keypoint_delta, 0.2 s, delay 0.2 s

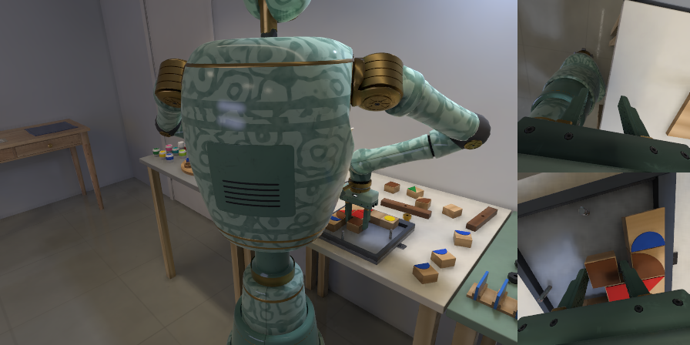R 297 590 972, 0 100 0, -69 0 72, 51. L -38 542 1092, 0 100 1, 77 -1 64, 49. Base. Camera 628, -2 38 92, 100 4 0

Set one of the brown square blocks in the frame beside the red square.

R510497489478506523486491517 L500500500503500503497500497 B500500500
